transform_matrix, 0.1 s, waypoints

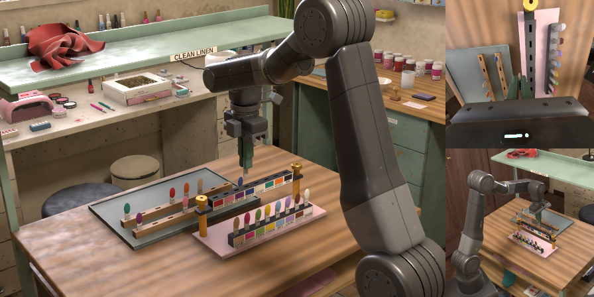R 571 79 145, 0 0 -100, -96 -29 0, 5. Base. Camera -573 523 706, 87 -29 -39, -33 -94 -3
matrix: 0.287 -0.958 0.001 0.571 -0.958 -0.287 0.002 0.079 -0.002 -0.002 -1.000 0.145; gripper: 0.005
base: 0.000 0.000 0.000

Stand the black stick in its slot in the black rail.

matrix: 0.288 -0.958 0.006 0.570 -0.958 -0.288 0.002 -0.010 0.000 -0.006 -1.000 0.150; gripper: 0.000
base: 0.000 0.001 0.000
